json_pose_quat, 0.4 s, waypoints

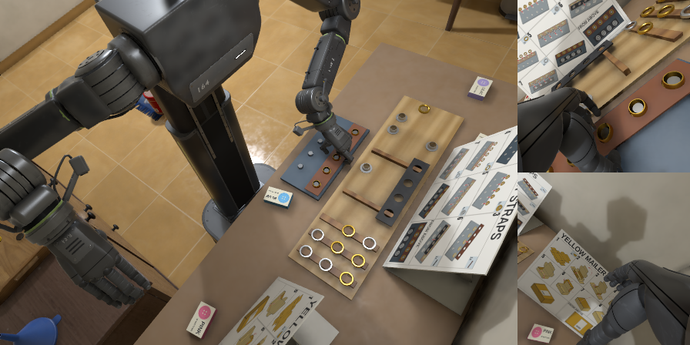R 329 -411 1195, 0 0 -100, 100 0 0, 81, tips 13 -10 103, 18 89 104, 3 90 105, -11 90 102, -24 88 86. L 321 153 798, -1 -7 -100, -100 -9 1, 35, tips 13 -7 94, 13 -72 95, 6 -37 62, -8 -33 55, -18 -33 49. Base. Camera 653 -321 1690, -46 28 -84, 72 67 -17
{"right": {"position": [0.329, -0.411, 1.195], "rotation": [0.001, -0.707, -0.707, 0.000], "gripper": 0.081, "thumb": [0.013, -0.010, 0.103], "index": [0.018, 0.089, 0.104], "middle": [0.003, 0.090, 0.105], "ring": [-0.011, 0.090, 0.102], "little": [-0.024, 0.088, 0.086]}, "left": {"position": [0.321, 0.153, 0.798], "rotation": [0.030, 0.737, -0.675, 0.023], "gripper": 0.035, "thumb": [0.013, -0.007, 0.094], "index": [0.013, -0.072, 0.095], "middle": [0.006, -0.037, 0.062], "ring": [-0.008, -0.033, 0.055], "little": [-0.018, -0.033, 0.049]}, "base": [0.000, 0.000, 0.000]}

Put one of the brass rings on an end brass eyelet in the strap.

{"left": {"position": [0.321, 0.153, 0.850], "thumb": [0.012, -0.007, 0.094], "ring": [-0.008, -0.034, 0.056], "little": [-0.018, -0.033, 0.050]}}
